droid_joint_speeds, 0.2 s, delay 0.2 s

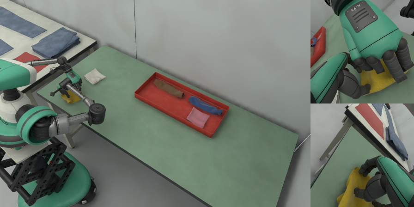R joints 84 23 -86 111 63 -56 3, 399 125 28, 15 0 -99, 8 100 1, 38, tips 15 20 125, 24 73 125, 6 73 126, -10 40 66, -21 39 60. L joints 73 52 -67 100 103 -70 -55, 482 119 26, 1 -1 -100, 9 100 -1, 38, tips 15 -21 124, 24 -74 125, 6 -74 125, -10 -40 66, -21 -39 60. Torso joints 185. Base. Camera -134 -1061 1274, 53 39 -76, 62 -79 3

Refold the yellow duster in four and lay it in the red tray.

[-0.03, -0.01, -0.02, -0.03, -0.02, 0.03, -0.02, 0.61, 0.000, 0.000, 0.000, 0.000, 0.000, 0.000, 0.000, 0.000, 0.000, 0.000, 0.000, 0.000, 0.000, 0.000, 0.000, -0.03, -0.02, -0.01, -0.04, -0.01, 0.02, -0.04, 0.61, 0.000, 0.000, 0.000, 0.000, 0.000, 0.000, 0.000, 0.000, 0.000, 0.000, 0.000, 0.000, 0.000, 0.000, 0.000, 0.000, 0.000, 0.000, 0.00]
